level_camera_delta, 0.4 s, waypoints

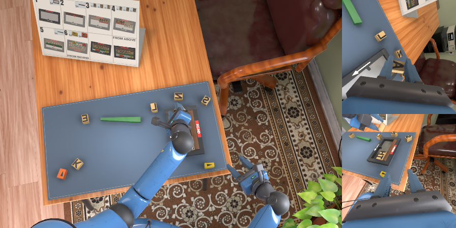R 243 1361 264, -46 57 68, 83 0 56, 46. L 21 1343 466, -9 67 74, 52 -60 61, 33. Base. Camera 2211, 0 95 32, 100 0 0

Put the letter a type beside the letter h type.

R500501500500501500500 L530500460508537548496 B499500500
